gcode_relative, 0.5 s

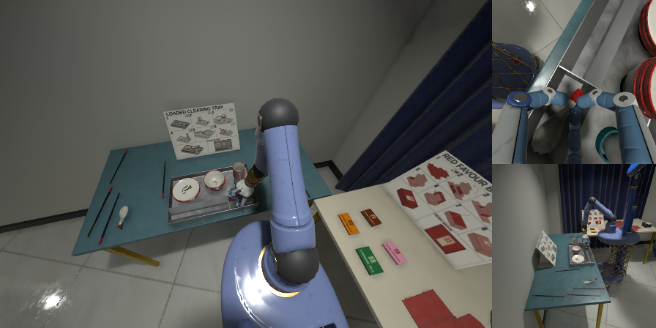R 403 98 828, -1 48 -87, 100 3 1, 12, tips 0 -17 133, 11 7 132, -10 7 132. Base. Camera 14 134 1601, 61 -14 -78, -23 -97 0

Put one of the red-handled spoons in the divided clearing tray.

G91 G1 X-0.6 Y-0.7 Z-4.8 A0.0 B0.0 C0.0 S12.4
M100 (thumb) 0.0 -4.9 2.1
M100 (index) 1.6 2.0 0.7
M100 (middle) -2.4 2.1 1.0
